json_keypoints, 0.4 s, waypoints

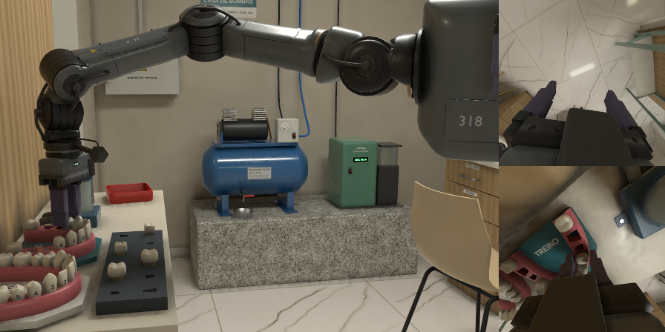R 256 -788 58, 0 0 -100, -98 -18 0, 31. L 321 12 320, 0 0 -100, 0 -100 0, 94. Base. Camera 1015 -56 333, -90 -40 -17, -41 91 0
{"right": {"points": [255.7, -787.7, 177.7, 280.4, -783.1, 57.7, 230.6, -792.2, 57.7]}, "left": {"points": [320.8, 12.4, 439.6, 320.7, -44.5, 319.5, 320.6, 69.5, 319.6]}, "base": [0.0, 0.0, 0.000]}

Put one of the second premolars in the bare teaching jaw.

{"right": {"points": [252.4, -781.2, 200.8, 278.1, -774.2, 80.8, 226.4, -788.3, 80.8]}, "left": {"points": [320.8, 12.2, 439.6, 320.8, -44.8, 319.5, 320.7, 69.2, 319.6]}, "base": [0.1, 0.0, 0.000]}
